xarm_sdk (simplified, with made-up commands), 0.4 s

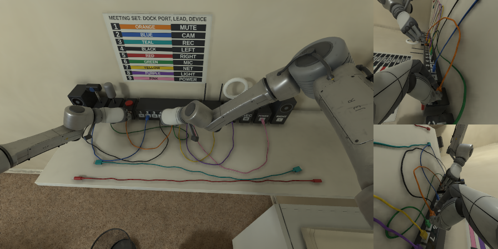R 667 67 82, 65 -3 -76, 5 100 0, 3, tips 16 38 134, 17 64 136, 7 48 68, -11 47 60. L 727 305 44, 70 -6 -71, -4 99 -13, 2, tips 16 -38 135, 17 -63 136, 7 -49 68, -11 -47 60. Base. Head 0 47. Camera 134 2 635, 68 0 -73, 0 -100 0
right.set_servo_cartesian([667.5, 66.8, 81.8, 179.7, 40.4, 177.1])
right.set_gripper_position(21)
right.move_thumb(16.4, 37.5, 134.1)
right.move_index(17.4, 64.1, 136.1)
right.move_middle(7.2, 48.5, 67.8)
right.move_ring(-10.8, 46.7, 60.3)
left.set_servo_cartesian([727.2, 304.5, 44.3, -169.9, 43.8, -170.4])
left.set_gripper_position(17)
left.move_thumb(16.4, -37.9, 134.9)
left.move_index(16.9, -63.1, 136.0)
left.move_middle(7.0, -49.1, 67.7)
left.move_ring(-10.8, -46.8, 60.2)
base.move(0.0, 0.0, 0.0)
head.move(-0.1, 46.9)

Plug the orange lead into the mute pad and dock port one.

right.set_servo_cartesian([668.6, 67.0, 80.9, 179.7, 40.3, 177.1])
right.set_gripper_position(0)
right.move_thumb(22.4, 52.5, 129.1)
right.move_index(19.9, 48.0, 130.1)
right.move_middle(7.2, 48.5, 68.0)
right.move_ring(-10.8, 46.6, 60.4)
left.set_servo_cartesian([737.1, 306.3, 43.0, -170.0, 44.0, -170.3])
left.set_gripper_position(0)
left.move_thumb(23.3, -71.4, 120.0)
left.move_index(23.9, -30.9, 120.0)
left.move_middle(7.0, -49.1, 67.8)
